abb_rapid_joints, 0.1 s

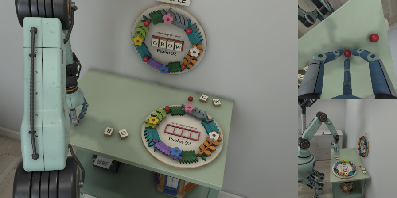R joints -26 25 118 -9 29 4, 362 187 26, 0 0 -100, 87 50 0, 26, tips 0 -21 147, 18 10 147, -18 10 147. Torso joints 231. Base. Camera -280 -272 812, 72 19 -67, 29 -96 4
MoveAbsJ [-25.7,25.2,117.7,-9.0,28.5,3.5], vmax, fine, tool0;
g_MoveTo 26.2;
Set_thumb [0.0,-21.3,146.8];
Set_index [18.3,10.4,146.7];
Set_middle [-18.1,10.3,146.7];
Set_torso [231.0];
Set_base [0.0,0.0,0.0];

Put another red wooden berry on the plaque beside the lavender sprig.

MoveAbsJ [-25.5,26.5,117.7,-9.4,27.1,3.8], vmax, fine, tool0;
g_MoveTo 25.9;
Set_thumb [0.0,-20.7,146.9];
Set_index [17.7,10.5,146.7];
Set_middle [-17.7,10.3,146.7];
Set_base [-0.1,0.1,0.0];
